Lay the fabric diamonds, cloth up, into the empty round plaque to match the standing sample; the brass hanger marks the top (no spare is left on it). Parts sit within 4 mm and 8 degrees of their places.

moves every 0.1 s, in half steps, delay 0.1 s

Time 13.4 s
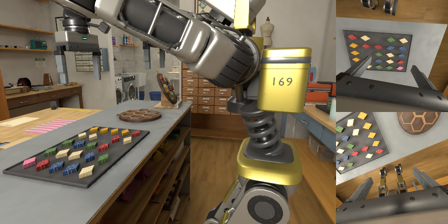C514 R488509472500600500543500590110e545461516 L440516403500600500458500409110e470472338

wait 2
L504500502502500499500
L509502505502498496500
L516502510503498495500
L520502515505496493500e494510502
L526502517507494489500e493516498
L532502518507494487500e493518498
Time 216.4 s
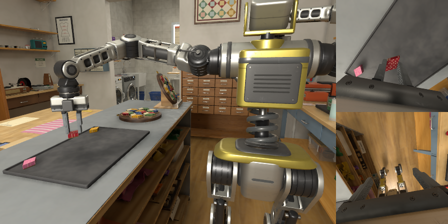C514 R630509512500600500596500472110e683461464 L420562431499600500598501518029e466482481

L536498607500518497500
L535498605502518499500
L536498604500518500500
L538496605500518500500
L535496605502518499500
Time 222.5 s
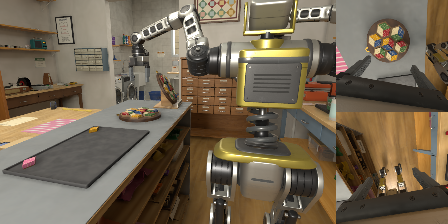C514 R630509512500600500596500472110e683461464 L462529535500600500578500438110e526454507

hold
hold
hold
hold
hold
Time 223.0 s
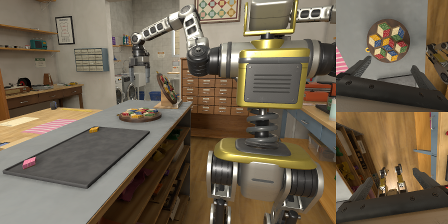C514 R630509512500600500596500472110e683461464 L462529535500600500578500438110e526454507

hold
hold
hold
hold
hold
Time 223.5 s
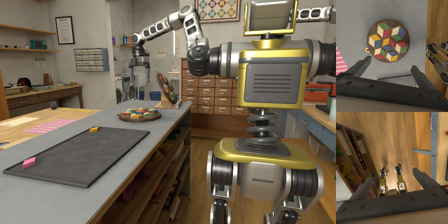C514 R630509512500600500596500472110e683461464 L462529535500600500578500438110e526454507

done
